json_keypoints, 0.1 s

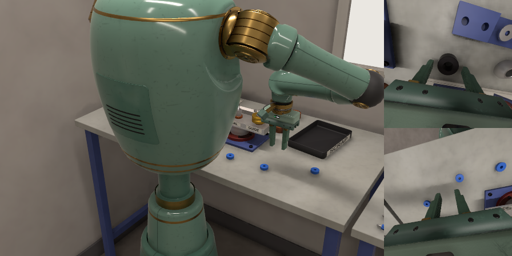R 297 -195 111, 0 0 -100, 0 100 0, 32. L 463 274 40, 0 0 -100, 0 100 0, 67. Base. Camera -816 -722 798, 70 55 -46, 61 -79 -3
{"right": {"points": [297.4, -195.6, 230.8, 297.2, -221.3, 110.8, 297.0, -169.7, 110.9]}, "left": {"points": [462.4, 273.7, 160.2, 462.5, 317.3, 40.2, 462.5, 229.8, 40.3]}, "base": [0.0, 0.0, 0.000]}

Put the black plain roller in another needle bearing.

{"right": {"points": [297.3, -195.3, 230.7, 297.0, -221.1, 110.7, 296.9, -169.6, 110.6]}, "left": {"points": [463.6, 273.6, 140.8, 463.9, 317.1, 20.7, 463.8, 229.7, 20.9]}}
